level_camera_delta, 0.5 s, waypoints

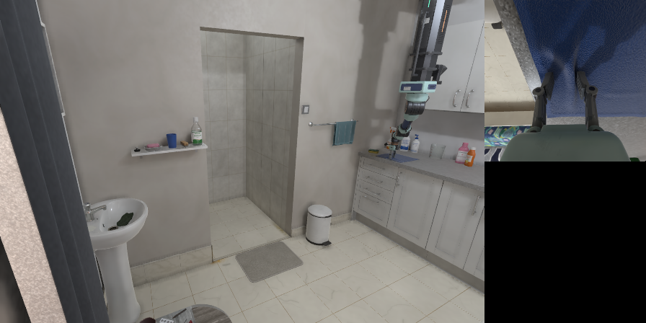R 1561 703 2361, 0 100 0, 91 0 42, 41. Base. Camera 1630, 0 30 95, 100 0 0

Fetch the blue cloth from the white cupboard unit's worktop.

R497501502500501500476
